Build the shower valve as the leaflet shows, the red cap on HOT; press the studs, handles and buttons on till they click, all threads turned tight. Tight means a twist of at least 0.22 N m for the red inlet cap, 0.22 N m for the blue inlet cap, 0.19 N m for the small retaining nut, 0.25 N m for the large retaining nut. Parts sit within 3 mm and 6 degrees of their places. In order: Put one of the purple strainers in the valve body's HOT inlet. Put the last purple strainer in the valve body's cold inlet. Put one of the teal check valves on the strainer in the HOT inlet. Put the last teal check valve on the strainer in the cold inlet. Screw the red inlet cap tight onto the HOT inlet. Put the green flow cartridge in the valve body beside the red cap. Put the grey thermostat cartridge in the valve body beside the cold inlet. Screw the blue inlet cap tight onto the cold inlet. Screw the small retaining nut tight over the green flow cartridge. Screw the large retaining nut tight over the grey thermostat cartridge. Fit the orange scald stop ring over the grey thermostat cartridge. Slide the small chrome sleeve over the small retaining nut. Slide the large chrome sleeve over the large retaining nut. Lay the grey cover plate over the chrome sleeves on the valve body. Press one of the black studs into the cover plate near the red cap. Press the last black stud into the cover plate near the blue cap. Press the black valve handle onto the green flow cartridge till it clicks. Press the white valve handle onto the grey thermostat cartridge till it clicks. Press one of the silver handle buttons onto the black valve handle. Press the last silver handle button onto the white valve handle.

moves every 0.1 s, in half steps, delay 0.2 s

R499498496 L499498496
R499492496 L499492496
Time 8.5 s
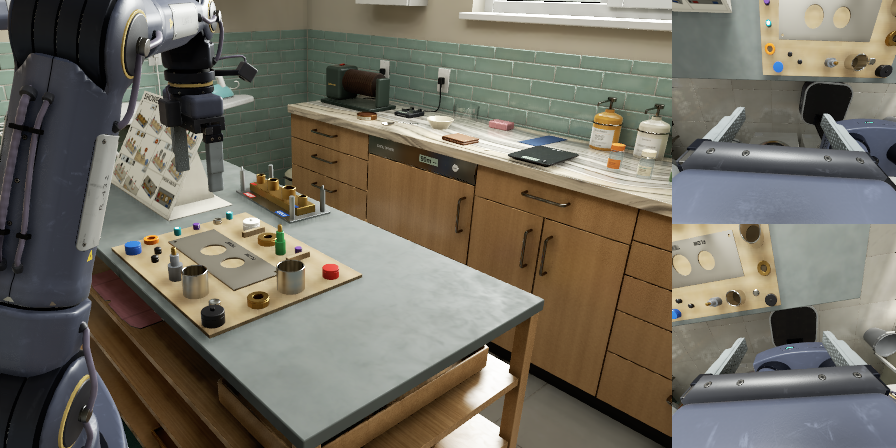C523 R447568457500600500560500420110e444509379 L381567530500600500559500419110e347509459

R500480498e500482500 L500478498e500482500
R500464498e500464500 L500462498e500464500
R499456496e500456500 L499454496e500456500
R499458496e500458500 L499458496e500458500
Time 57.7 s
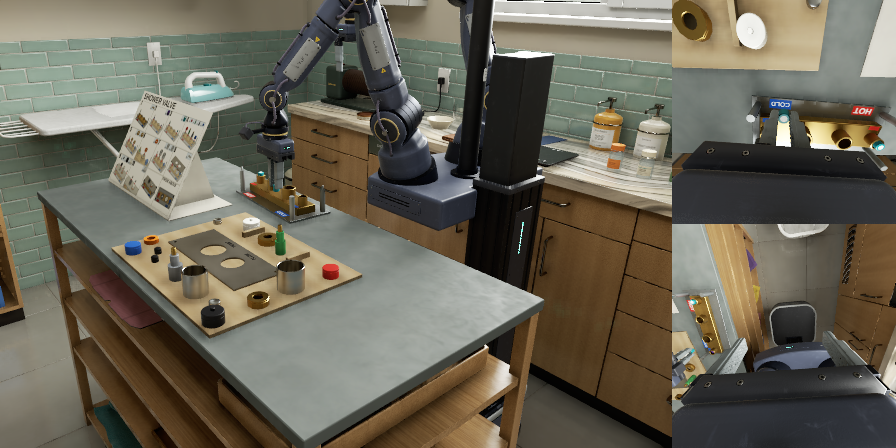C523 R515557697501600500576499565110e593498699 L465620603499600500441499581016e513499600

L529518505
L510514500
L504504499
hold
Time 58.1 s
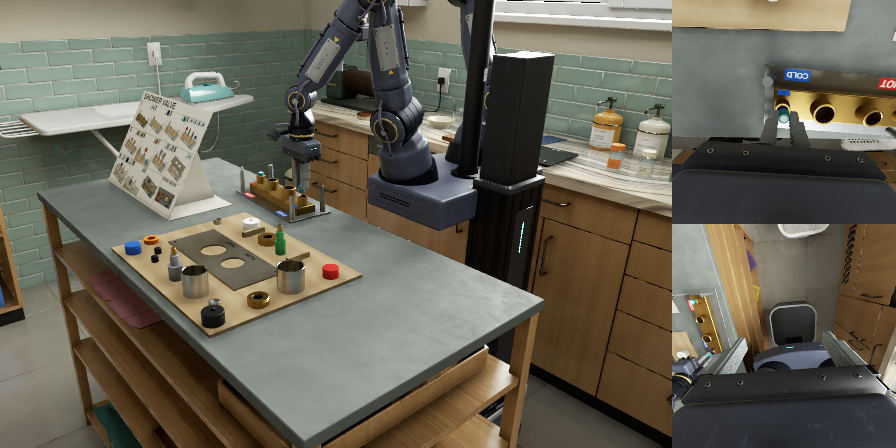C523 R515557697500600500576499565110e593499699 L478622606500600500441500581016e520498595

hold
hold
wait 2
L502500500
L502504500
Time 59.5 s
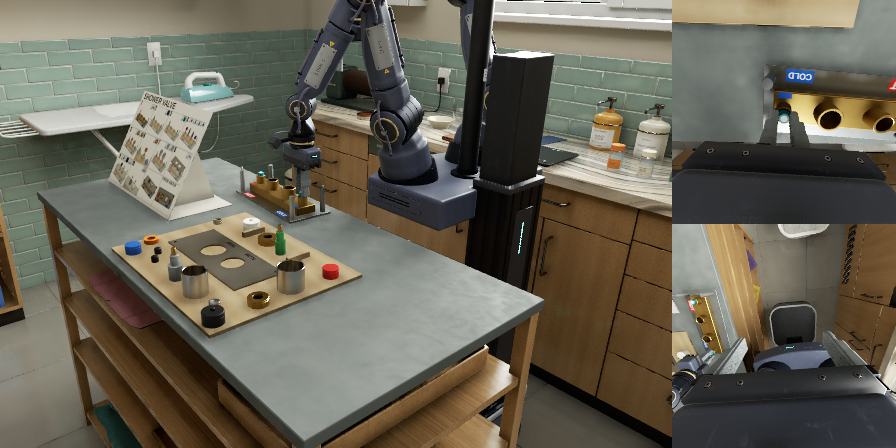C523 R514557697500600500576499565110e593499699 L479627606500600500441500581016e515499599

hold
L502500500498500500510
hold
hold
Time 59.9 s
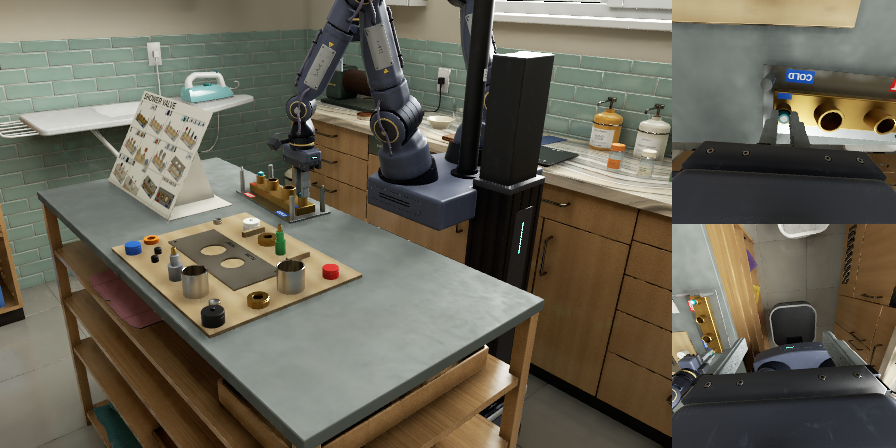C523 R514557697500600500576499565110e593499699 L479627606500600500441500581016e514499600

hold
hold
hold
L504490499
L504476499
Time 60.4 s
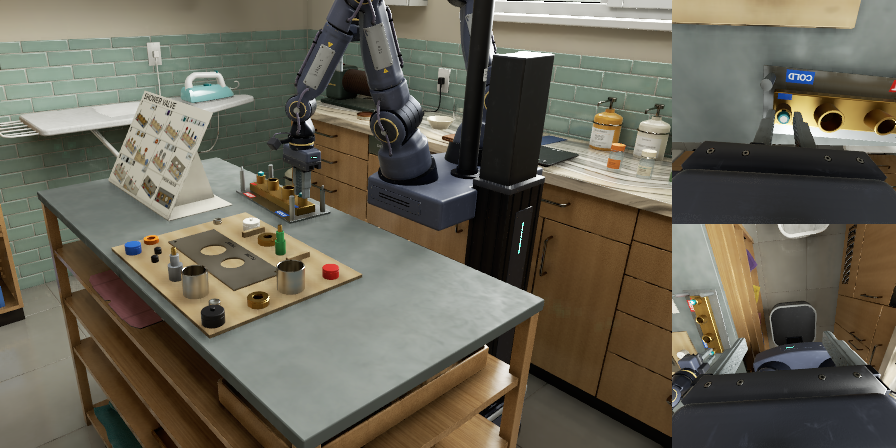C523 R514557697501600500576499565110e593499699 L478627606500600499441501581026e514499600

L507460481
L513450449
L521458413500500500503
L527476388
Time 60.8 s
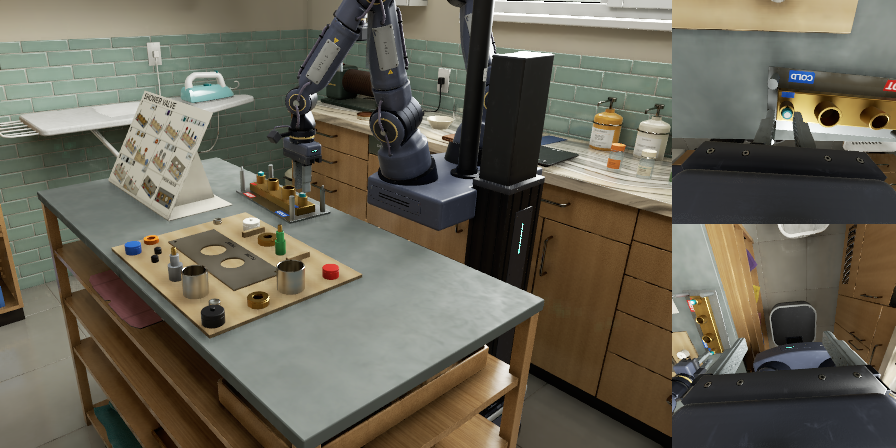C523 R514557697501600500576499565110e593499699 L479621603500600499441500581026e520498595

L529494377500500500507
L530502369
L529504377500500500505
L525504390
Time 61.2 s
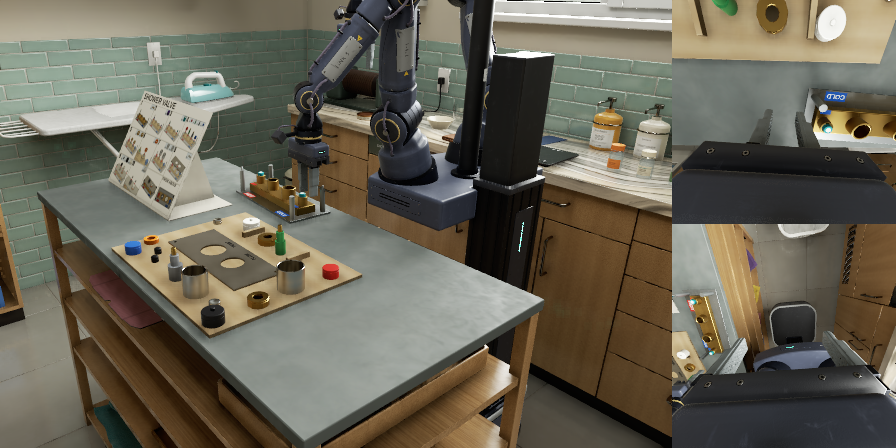C523 R515557697501600500576499565110e593499699 L484617578500600500441500581033e534498588

L523502397498500500505e493512471
L525502388e518524440
L529504375498500500505e535534421
L530506371
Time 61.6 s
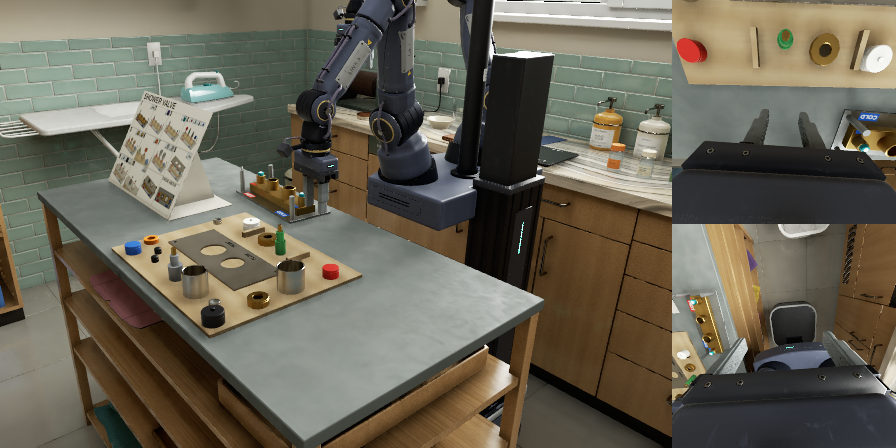C523 R514557697501600500576499565110e593499699 L490618554500600501441499581043e531500585

L530506371
L528510381
L526516392
L516522428
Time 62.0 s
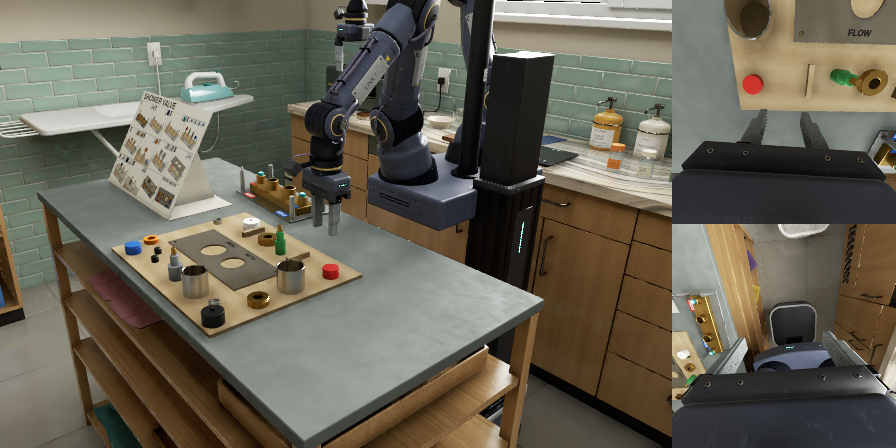C523 R515557696500600500576499565110e593498699 L496620527500600501441499581048e540509567

L506524466
L502514489
hold
hold
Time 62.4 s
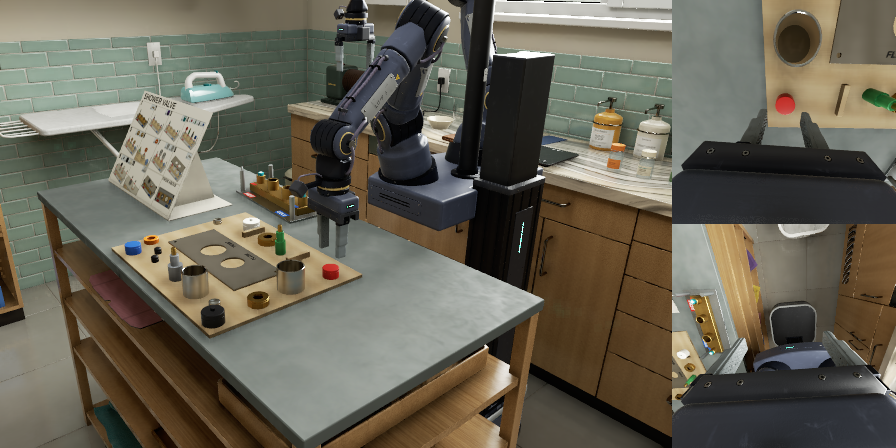C523 R515557696500600500576499565110e593498699 L499625514500600500441499581048e544518557

hold
L500498502
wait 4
L500498502
hold
hold
hold
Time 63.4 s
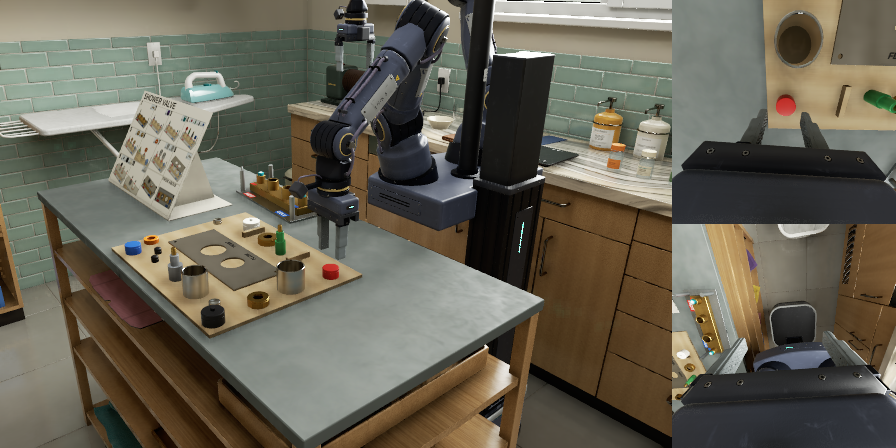C523 R515557696500600500576499565110e593498699 L499625514500600500441500581048e543518556

L500506502
L498514502
L499526504
L499534504
L499540504
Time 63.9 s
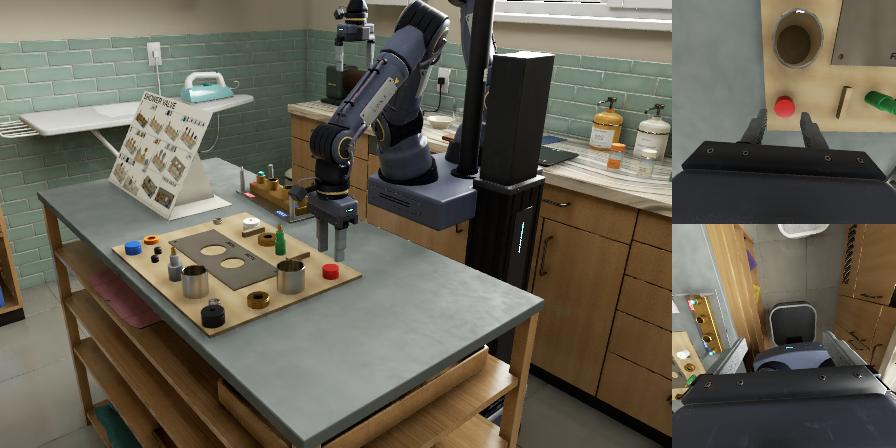C523 R515557696500600500576499565110e593498699 L498627514500600500441500581048e543519556

L500540502
L502528502
L502518502
hold
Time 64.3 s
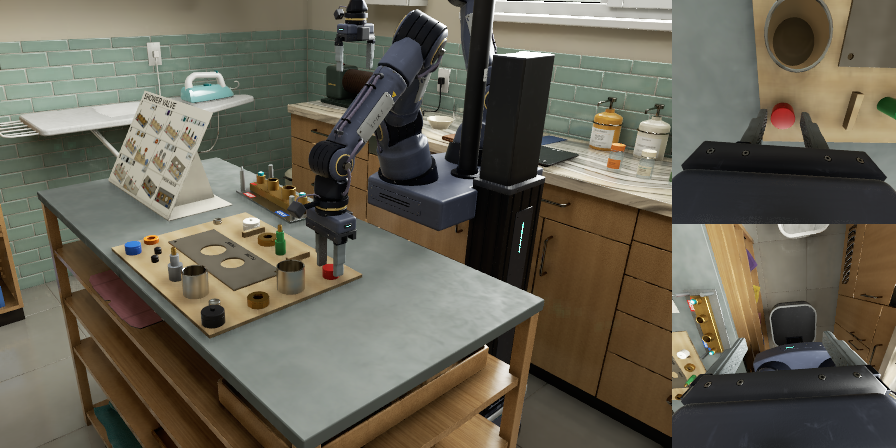C523 R515557696500600500576499565110e593498699 L498636515500600500441500581048e542523552

hold
L502498500
L502498500500500500476
hold
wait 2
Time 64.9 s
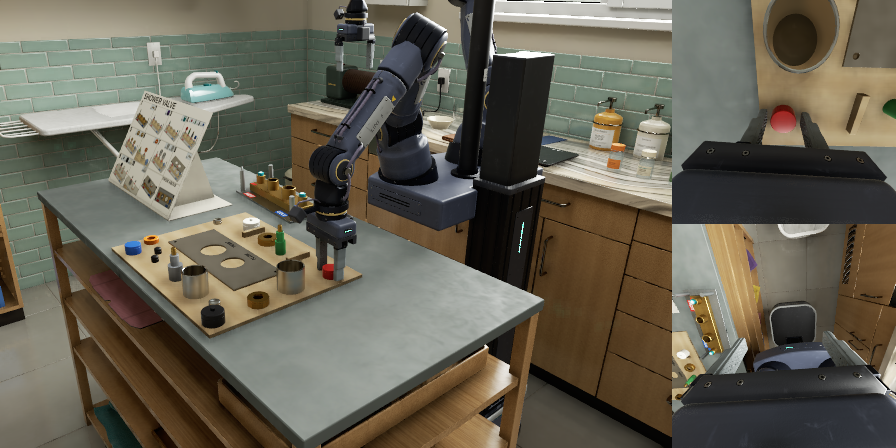C523 R515557696500600500576499565110e593498699 L498638514500600500441500581048e542525550

hold
hold
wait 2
L502484502
L501466504
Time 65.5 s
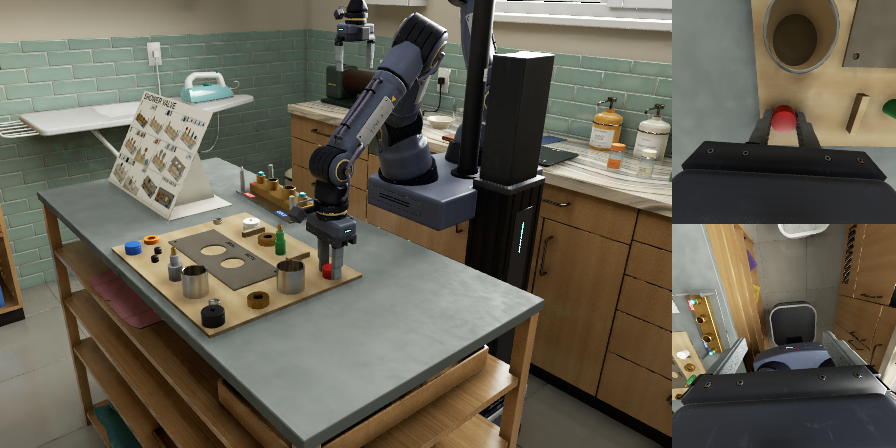C523 R515557696500600500576499565110e593498699 L498638514500600500441500581034e542525550

L496438513500494500500
L491420528500486500500
L478424561500472500500
L467444591500460500500
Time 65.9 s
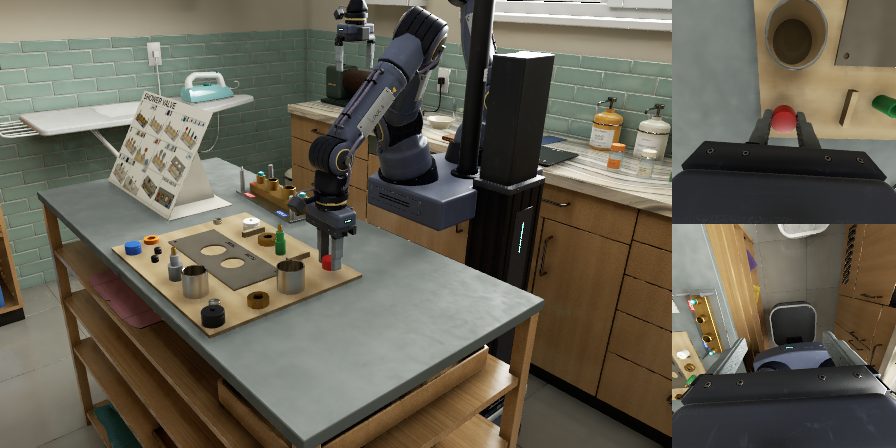C523 R515557696500600500576499565110e593498699 L497631515500600500440500580034e542520554

L460470608500454500500
L457486617502452500500e438454584
L457494617502454500500
L457494617502454500500
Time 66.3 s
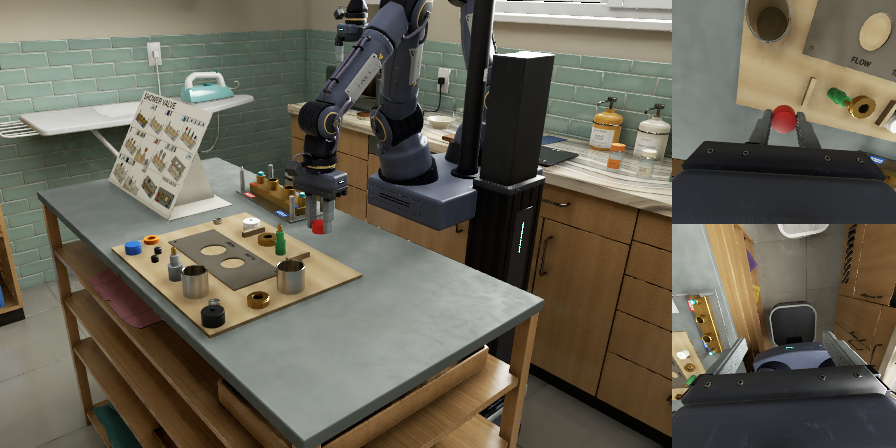C523 R515557697500600500576499565110e593498699 L491618533500600499421501561034e535507571

L457494617502454500500
L457494617500454502500
L457494617500454502500e450486606
L459494615502454500500e462494598
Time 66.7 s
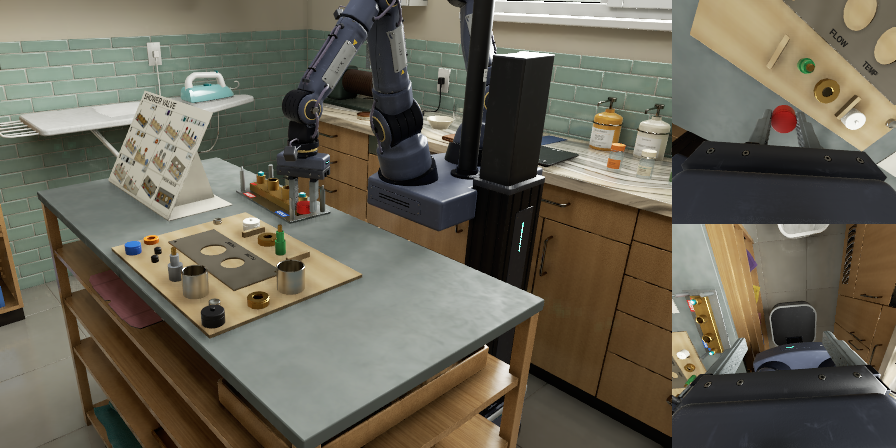C523 R514557697500600500576499565110e593499699 L481617558501600499405501530034e521500590

L457494615502454502500e470500599
L457494615500454502500e477506601
L456494617502454502500
L456494619502454502500
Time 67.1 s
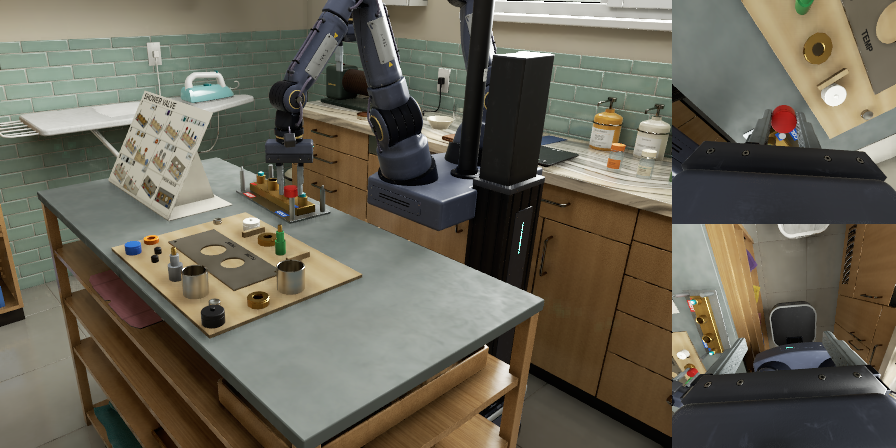C523 R514557697500600500576499565110e593499699 L473617580501600499400501500034e512498614

L457492617502454502500
L457492615502454502500
L457492615502454500500
L457492617502454500500
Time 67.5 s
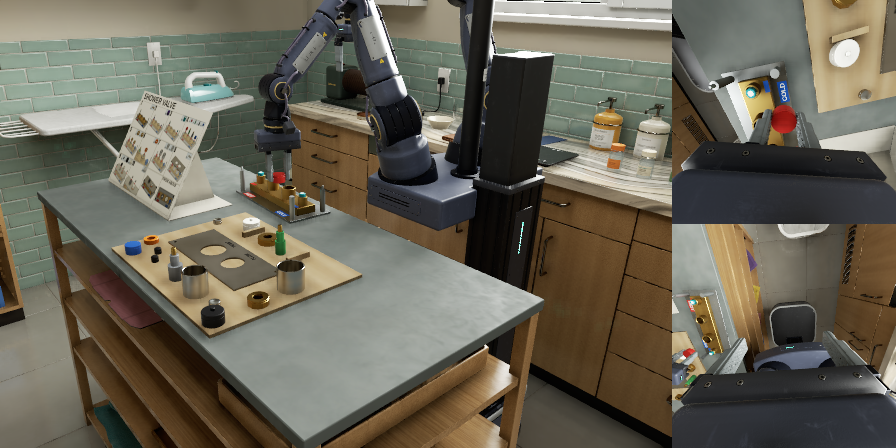C523 R514557697501600500576499565110e593499699 L462616608501600499408500462034e509502637

L456494619502454502500
L457500613500456502500
L463514602500458502500
L468528585502462502500e486536537
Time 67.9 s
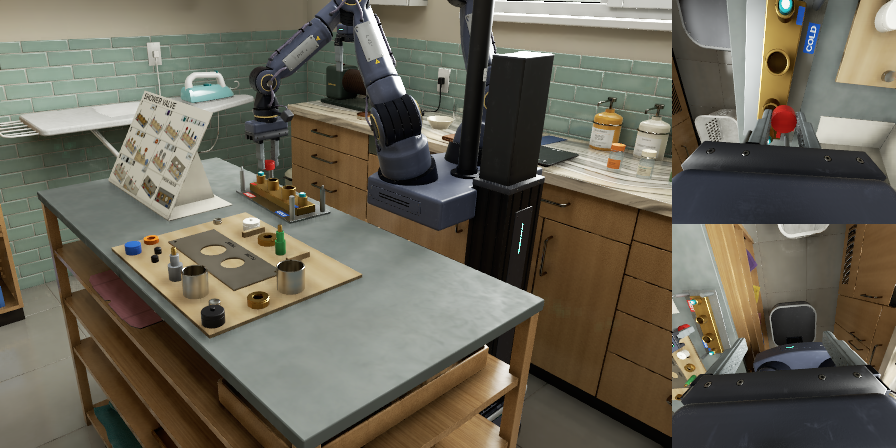C523 R514557697500600500576499565110e593498699 L453615633501600500427500432034e511510658

L482530548502476502500e479518510
L493526516
L498516502
L502504500
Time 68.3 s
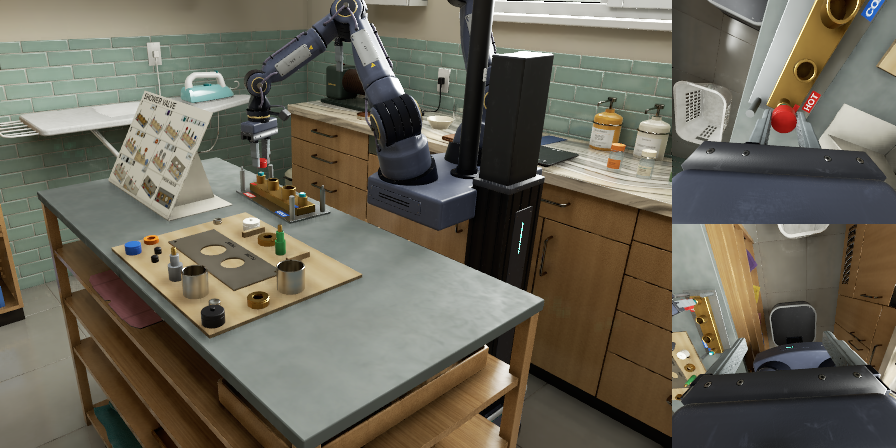C523 R514557697500600500576499565110e593498699 L446621651501600500448500415034e509518668

hold
hold
hold
hold
hold
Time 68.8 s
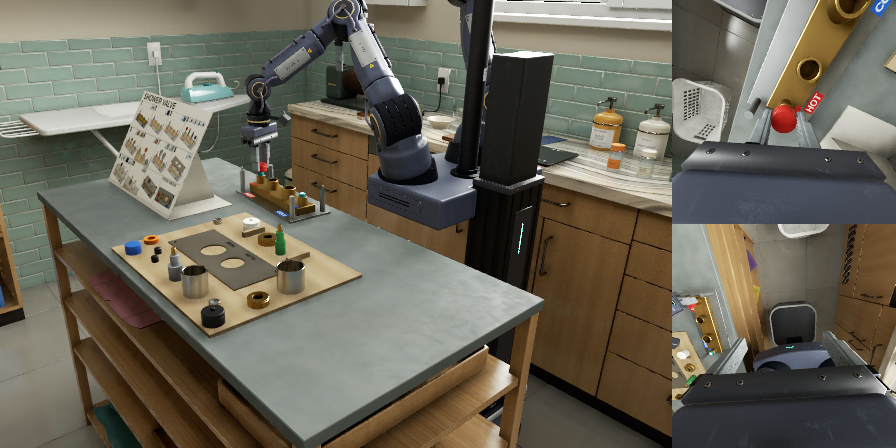C523 R514557697500600500576499565110e593498699 L446623651500600500448500415034e508519668

hold
hold
hold
L502498498
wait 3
L504500499
L504506499
L504510499
L502510500
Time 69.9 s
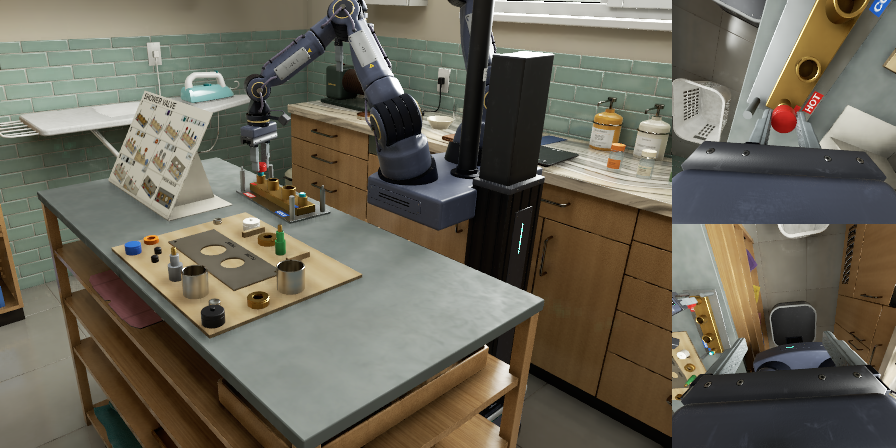C523 R514557697500600500576499565110e593498699 L446623651500600500448500415034e508519668

L502508500
L502508500
L502510500
L502510500
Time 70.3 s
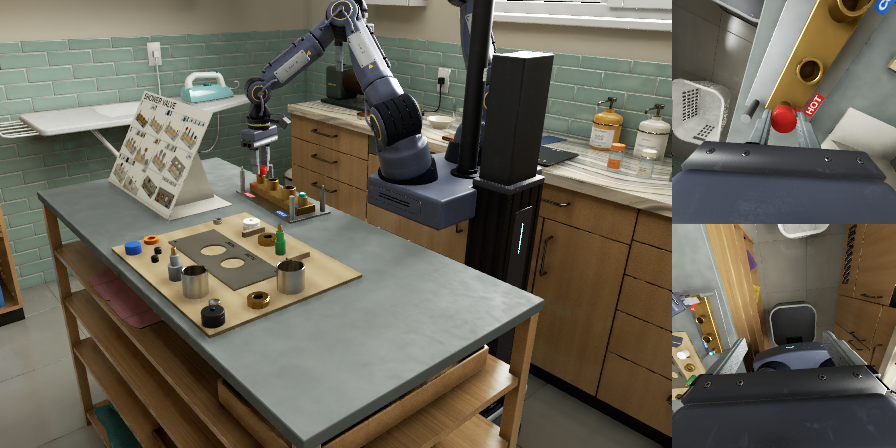C523 R514557697500600500576499565110e593498699 L446626651500600500448500415034e506520668

L502508500
hold
hold
L502502500500544500500
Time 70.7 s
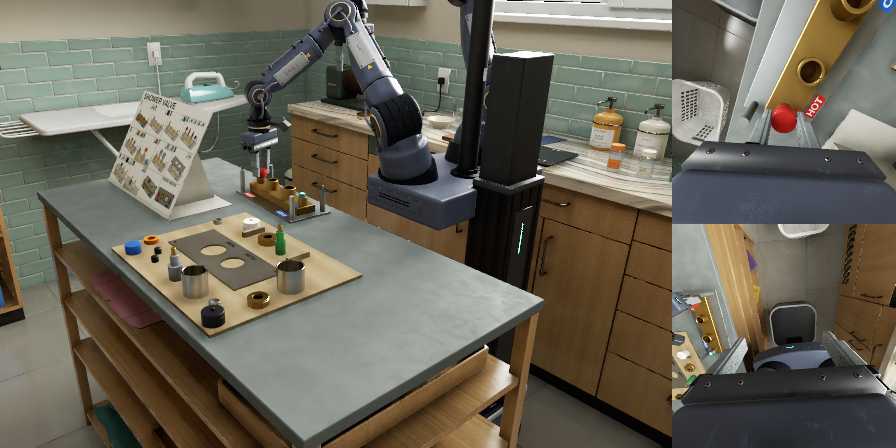C523 R515557697500600500576499565110e593498699 L446627651500600500448500415034e505521669

L502504500500590500500
L502504500500606500500
L502504500500608500500
L504504499500608500500
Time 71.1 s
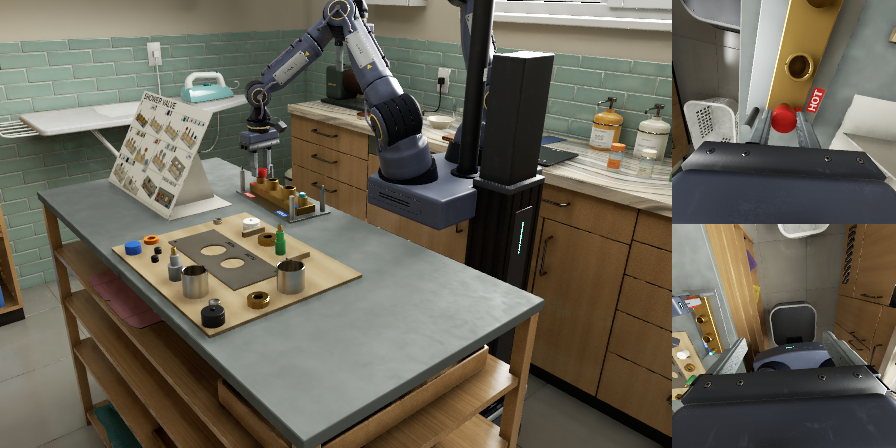C523 R515557697500600500576500565110e593498699 L446627651500600500424500435034e504518665

L504504499500608500500
L504504499500608500500
L504504499500608500500
L504504499500608500500
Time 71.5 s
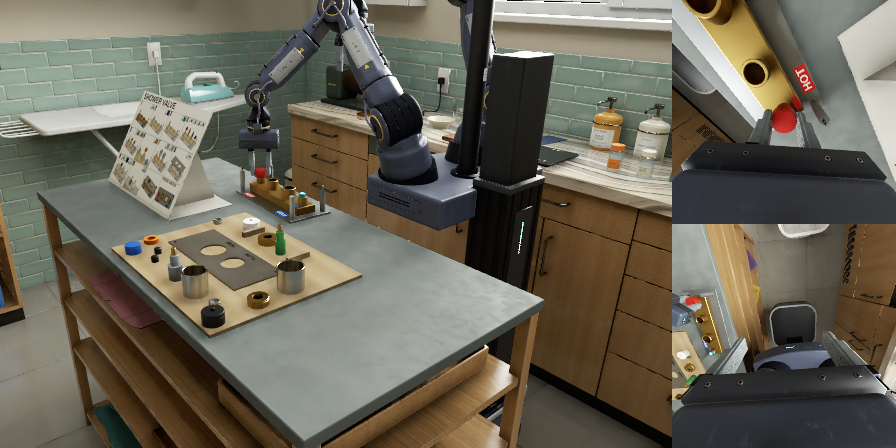C523 R515557697500600500576500565110e593498699 L446628651500600500400500509034e501513655

L504504499500610500500
L504504499500610500500
L504504499500608500500
L504504499500606500500e486498468
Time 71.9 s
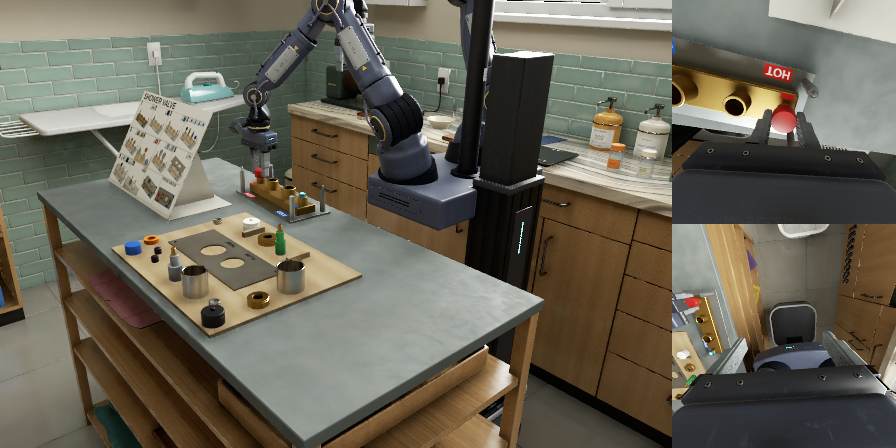C523 R515557697500600500576500565110e593498699 L446628651500600499438500578034e498510645

L506504499500608500500
L506504499500608500500
L506504497500608500500
L506504497500608500500
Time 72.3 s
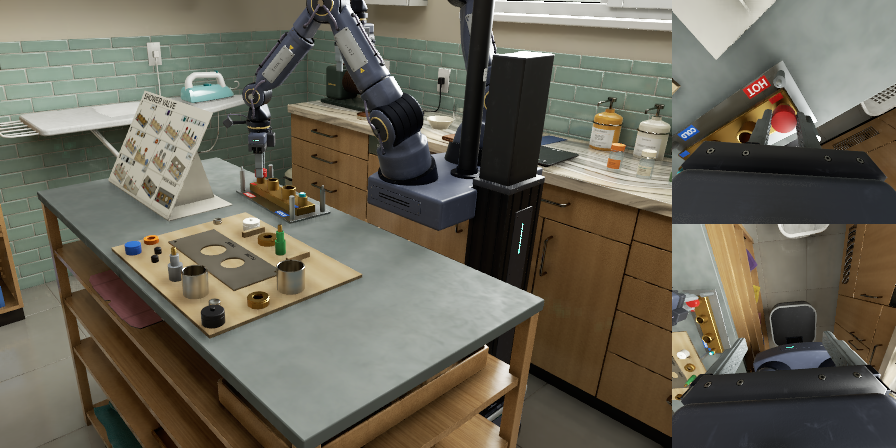C523 R515557697500600500576499565110e593498699 L445628651500600500512500599034e495509637

L506504497500608500500
L504504497500608500500
L504502497500608500500
L504504497500608500500
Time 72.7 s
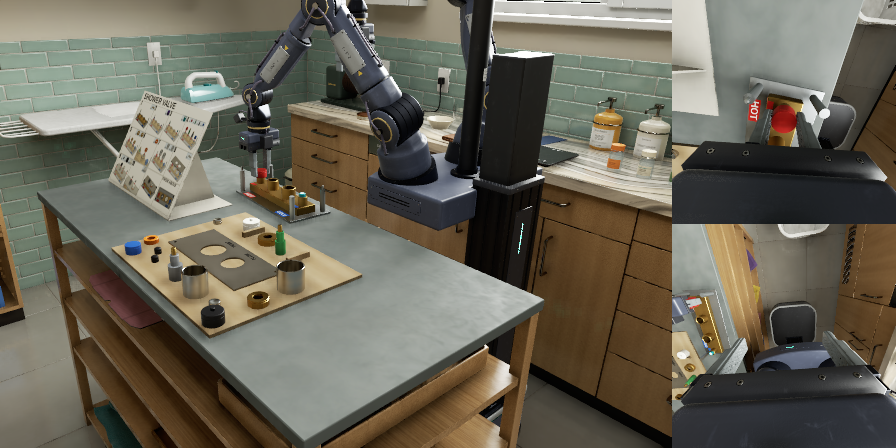C523 R514557697500600500576500565110e593498699 L446628651500600500580500560034e492509629

L504504497500608500500
L504502497500608500500
L504502497500606500500
L504502497500608502500
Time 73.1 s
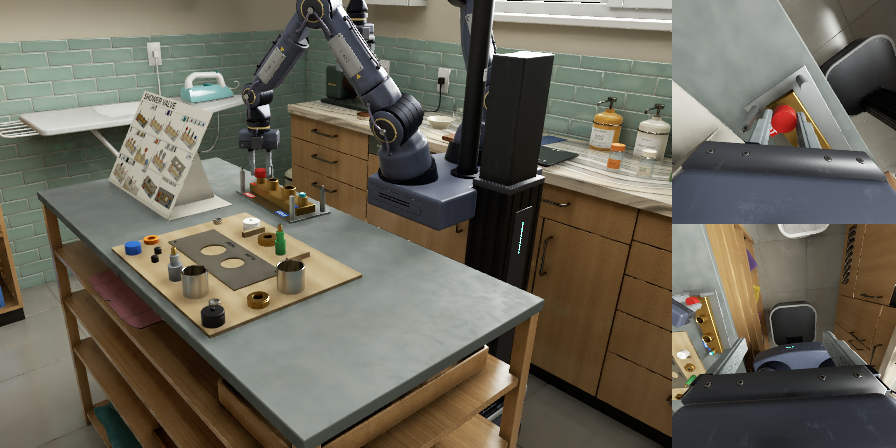C523 R515557697500600500576500565110e593498699 L446628651500600500599500484034e490510623

L504502497500610502500
L504502497500608500500e491508483
L504502497500608500500
L502502498500608500500
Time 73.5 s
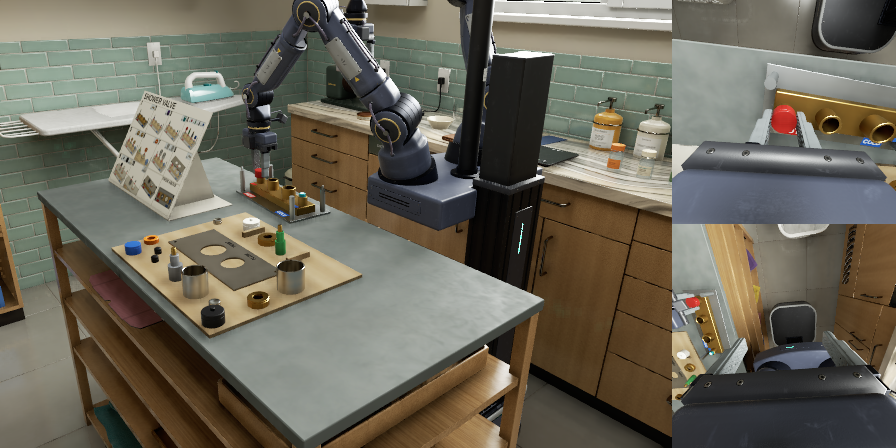C523 R514557697500600500576499565110e593498699 L446628651500600500557500418034e488511618

L502502498500608500500
L502502498500610500500
L504504497500604500500
L504504499500580500500e478522457
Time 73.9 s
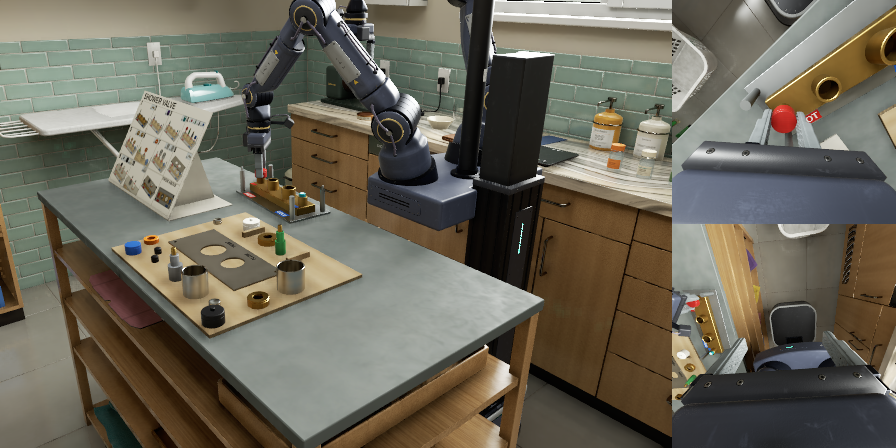C523 R515557697500600500576499565110e593499699 L446628651500600500482500402034e486513614

L504504499500552500500e468538434
L506504499502540500500e463552425
L506506499500536498500e459568418
L506506501500536498500e454592411
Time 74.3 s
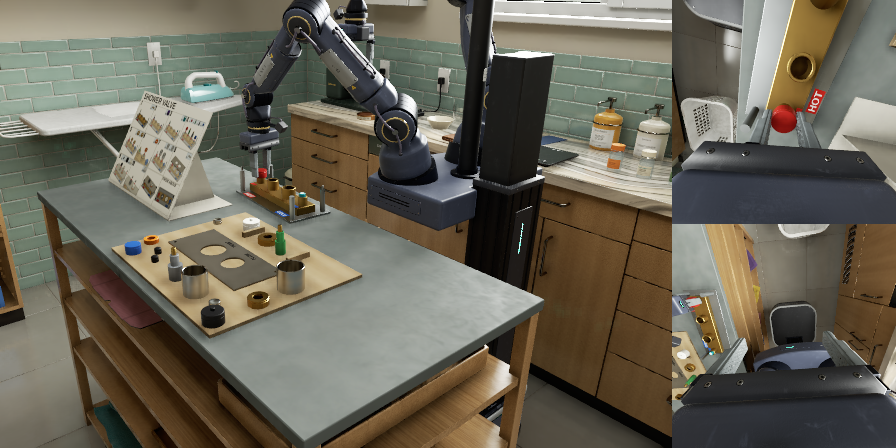C523 R514557697500600500576499565110e593499699 L446628651500600500430500428034e482517605

L506504499502534500500e454614409
L504504499502522500500e467588439
hold
hold
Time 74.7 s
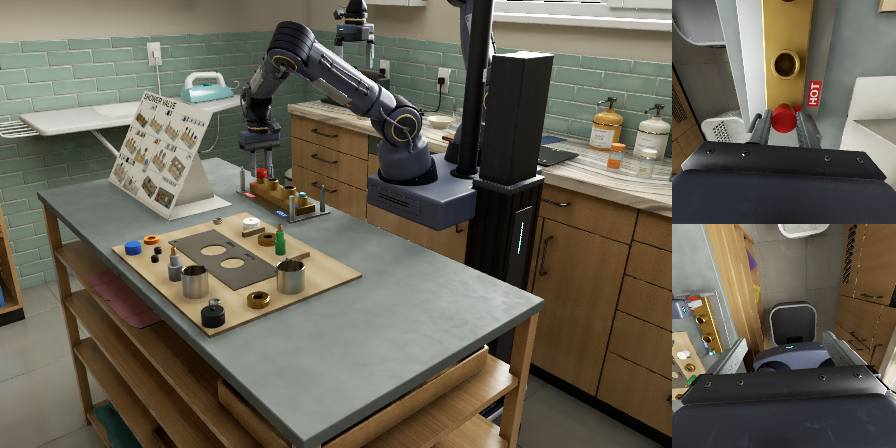C523 R514557697501600500576499565110e593499699 L446628651500600500414500449034e474534587

hold
L502498500500500500500
hold
hold
hold
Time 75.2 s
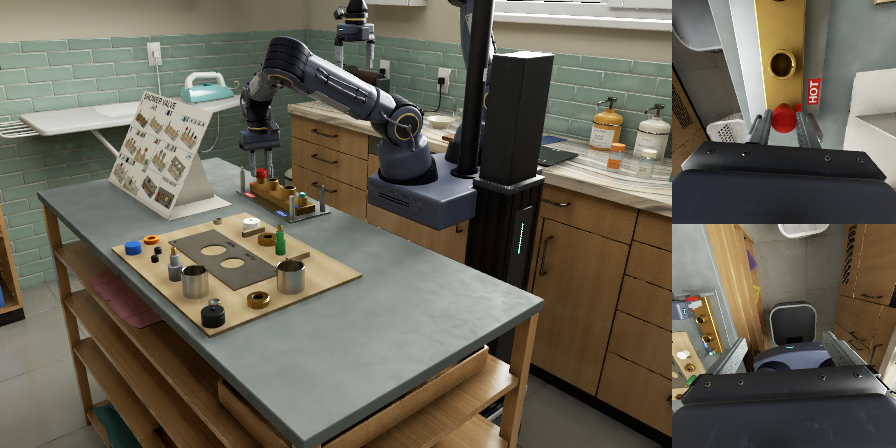C523 R514557697501600500576499565110e593498699 L446628651500600500412500452034e472539584

L502498500500500500510
L502498500500500500508
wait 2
L502498500500498500500
L504500499500464500500
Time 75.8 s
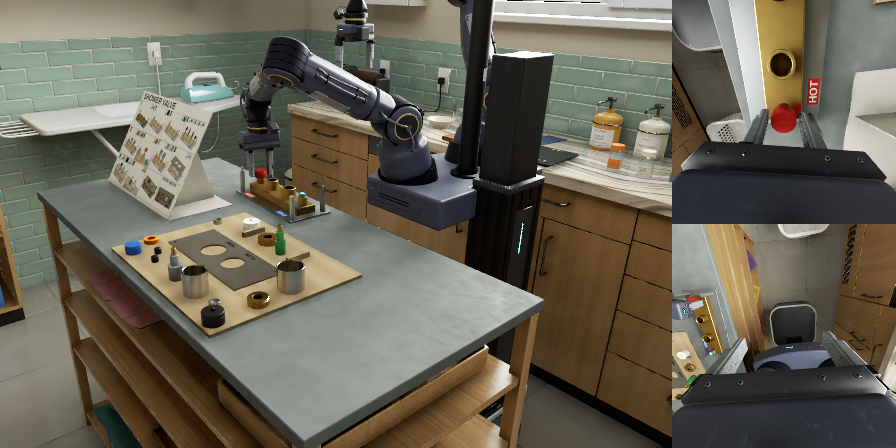C523 R514557697501600500576499565110e593498699 L446628651500600500412500452044e472539584

L504502499500420500500
L504502499500396500500e506480513
L504500499500390500500
L504498499500390500500
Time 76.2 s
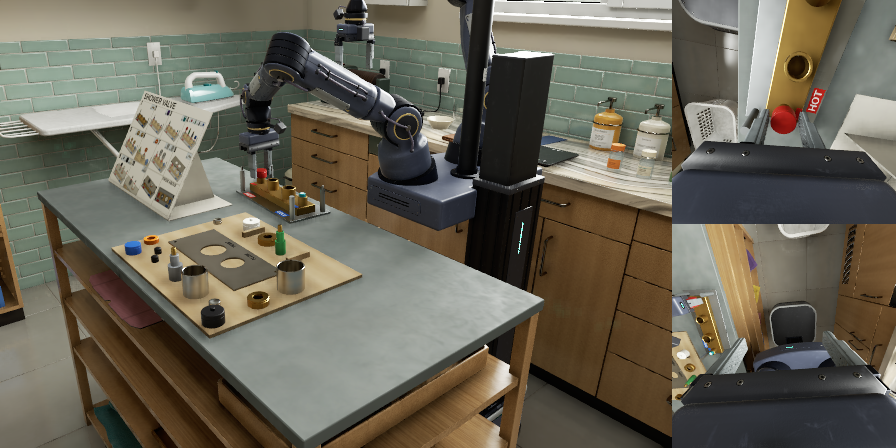C523 R514557697501600500576499565110e593498699 L446628651500600500437500422042e473536585

L502496500500390502500e509478515
L502498502500392502500
L502498500500390500500
L502498500500390500500
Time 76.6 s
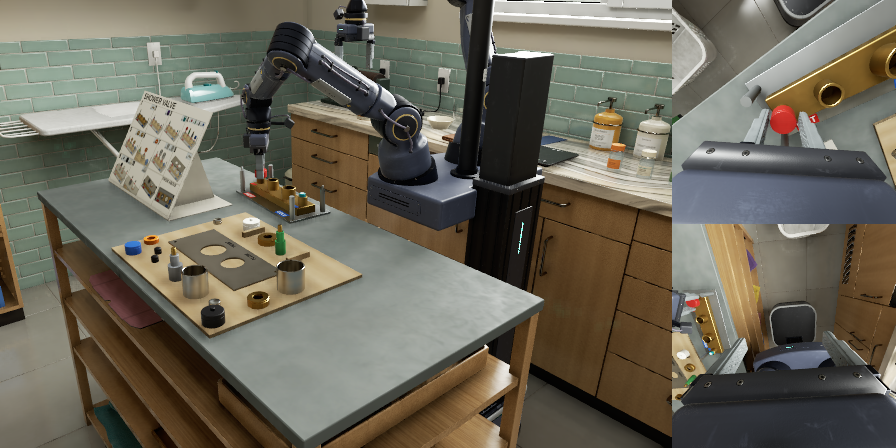C523 R514557697501600500576499565110e593499699 L446628651500600500513500401042e475532588

L502498500500390500500e507482517
L504498499500390500500
L502498500500392500500
L502498500500394500500
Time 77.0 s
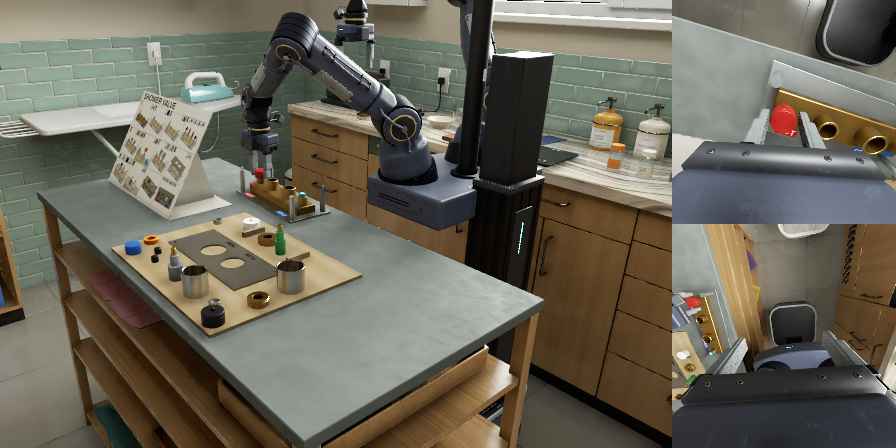C523 R514557697501600500576499565110e593499699 L446629651500600500583500444042e477527593

L502498500500392500500e507486517
L504496499500392500500
L504498499500390500500
L502498500500390500500
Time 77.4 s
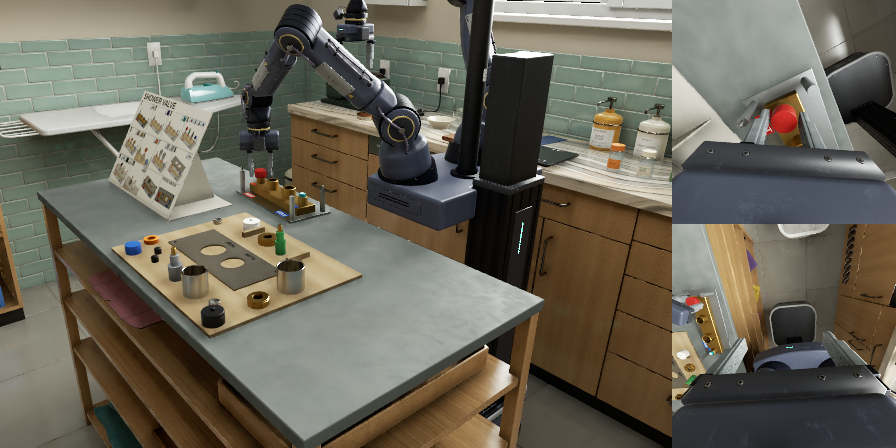C523 R514557697501600500576499565110e593499699 L446629651500600500598500520042e479523597

L502498500500392500500e505490517
L502498500500392500500
L504498499500392500500
L502498500500390500500
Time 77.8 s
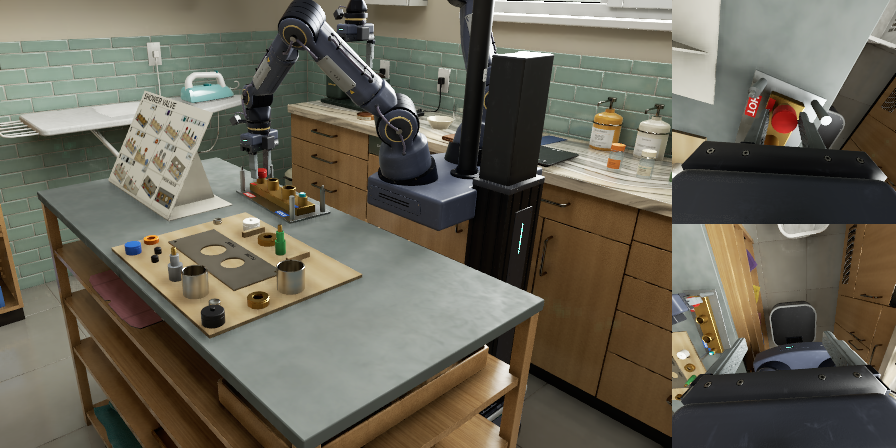C523 R514557697501600500576499565110e593499699 L446629651500600500552500586042e480519601

L502498500500390500500e505490517
L502498500500392500500
L504498499500392500500
L504498501500390500500
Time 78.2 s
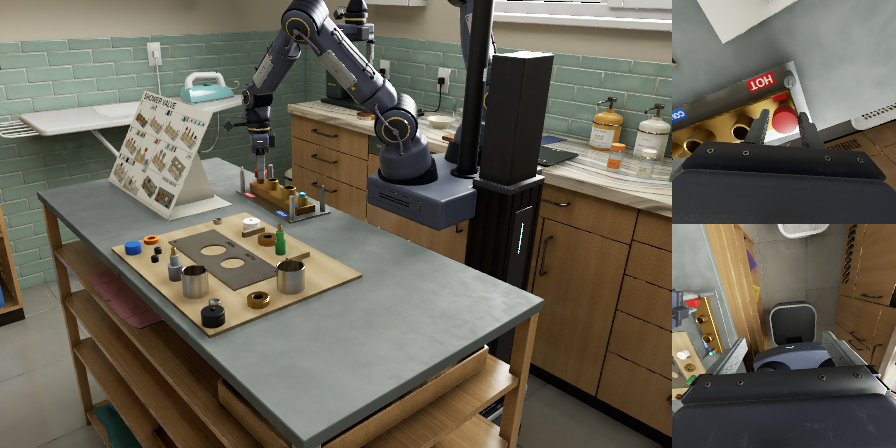C523 R514557697500600500576499565110e593498699 L446629651500600500472500596042e482517606

L502498500500392500500e507494515
L502496500500390500500
L502496500500390500500
L502498502500392500500
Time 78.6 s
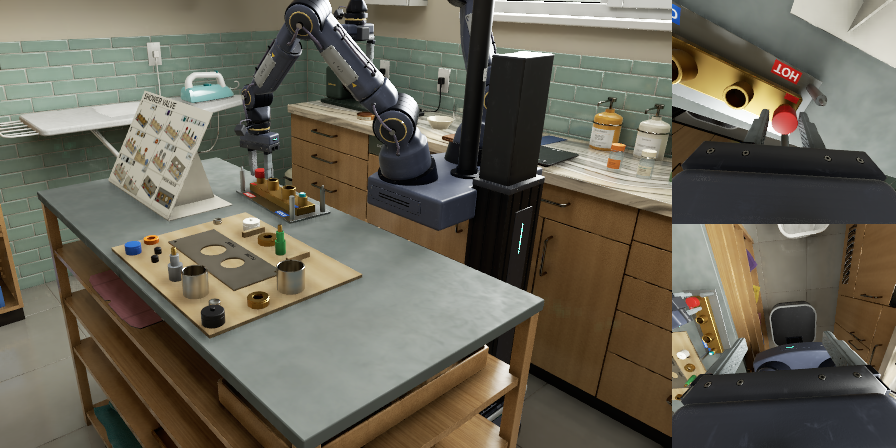C523 R514557697501600500576499565110e593498699 L446629651501600500411501545042e484515610

L502500500500390500500e505494519
L504498499498392500500
L504498499498396500500e512488534
L502498502500426500500
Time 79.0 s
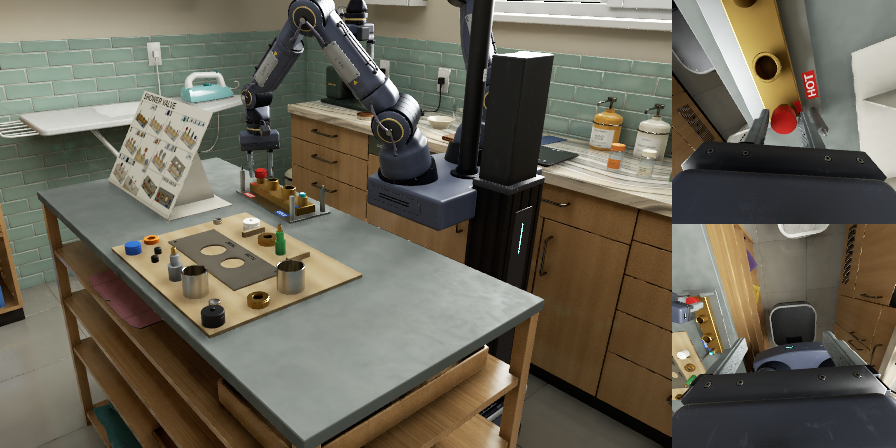C523 R514557697501600500576499565110e593499699 L446629651501600500406501466042e486513614

L502498502500470500500
L502498498
L502498500500502502481
hold
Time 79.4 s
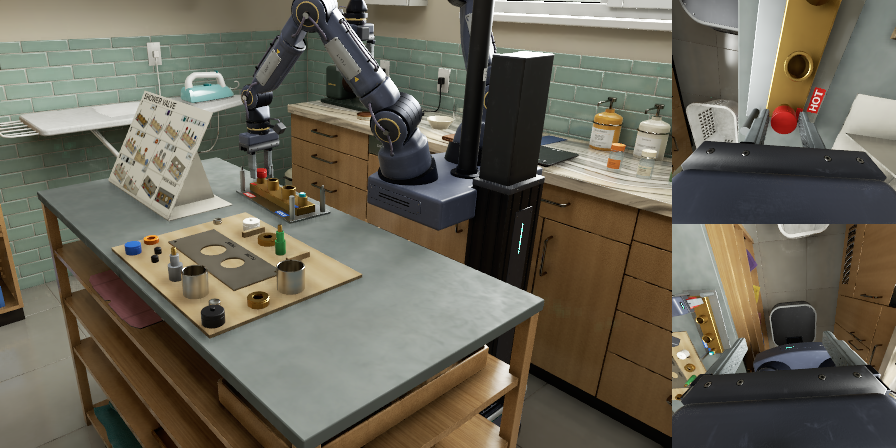C523 R514557697500600500576499565110e593498699 L446629651501600500429501430042e487511619

hold
L504498499500500500500
hold
hold
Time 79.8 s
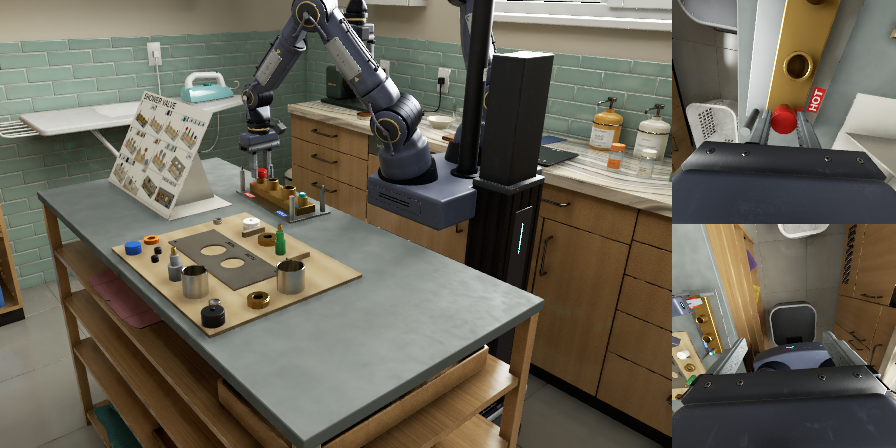C523 R514557697501600500576499565110e593498699 L446629651500600500428500430034e487511619

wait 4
L506498499500544500500e504498510
L506498499500590500500
L506498499500610500500
L506498499500612500500
L506498499500608500500
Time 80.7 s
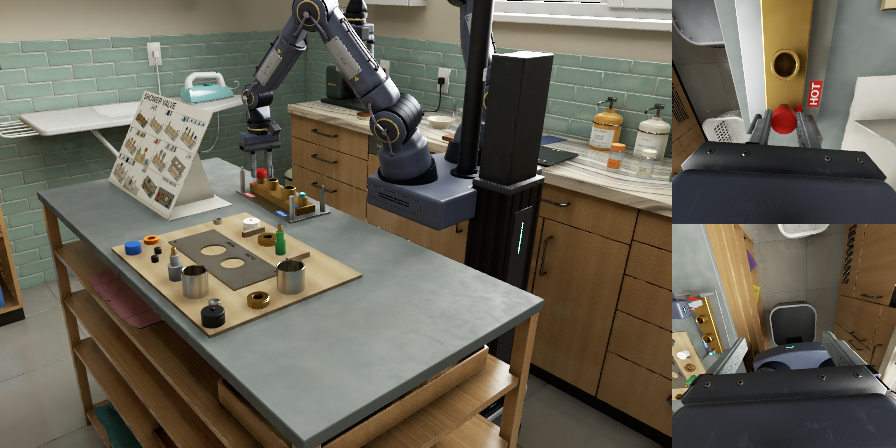C523 R514557697501600500576499565110e593498699 L446629651500600500410500456034e488511619

L506498499500610500500
L506498499500610500500
L506498499500612500500e489510473
L506498499500610500500
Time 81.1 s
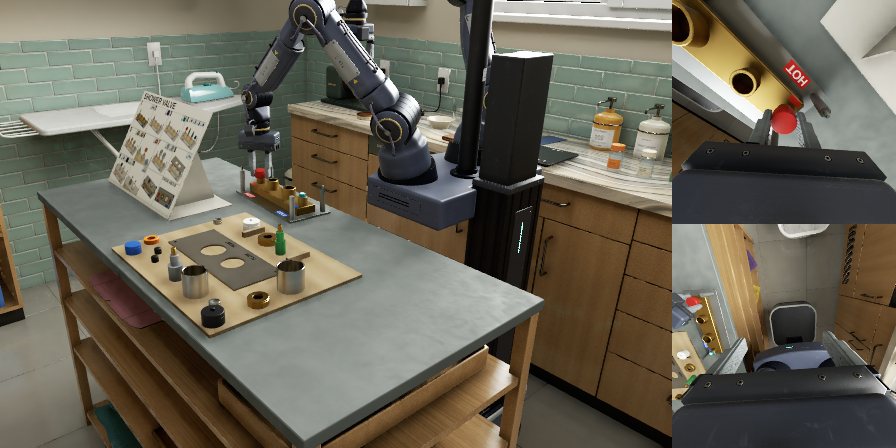C523 R514557697501600500576499565110e593498699 L446629651501600500406501534034e486512615

L506498499500608500500
L506498499500610500500
L506498499500610500500
L506498499500610500500
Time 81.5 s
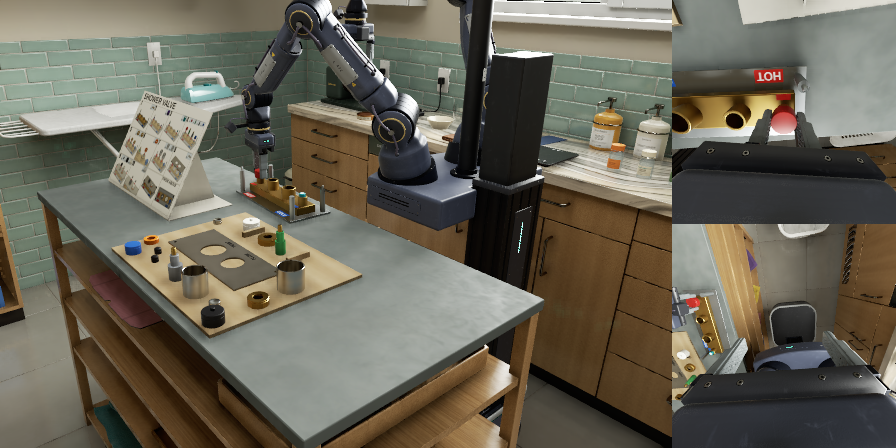C523 R514557697501600500576499565110e593498699 L446629651500600499461501592034e484514611

L508498499502608500500e491512473
L508498499502610500500e489514471
L508498497500608500500e490514475
L508498497500610500500
